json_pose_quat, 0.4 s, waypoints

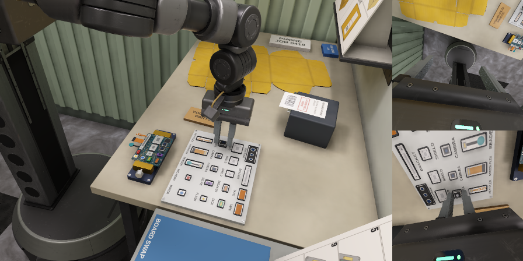R 602 -146 26, 0 0 -100, -100 8 0, 21. L 363 137 308, 0 0 -100, 0 -100 0, 110. Base. Camera 637 -710 530, -14 75 -65, 98 21 4
{"right": {"position": [0.602, -0.146, 0.026], "rotation": [0.000, -0.677, 0.736, 0.000], "gripper": 0.021}, "left": {"position": [0.363, 0.137, 0.308], "rotation": [0.000, -1.000, -0.001, 0.000], "gripper": 0.110}, "base": [0.000, 0.000, 0.000]}

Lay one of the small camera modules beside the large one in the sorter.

{"right": {"position": [0.494, -0.193, 0.052], "gripper": 0.016}, "left": {"position": [0.362, 0.136, 0.308]}, "base": [0.000, 0.000, 0.001]}
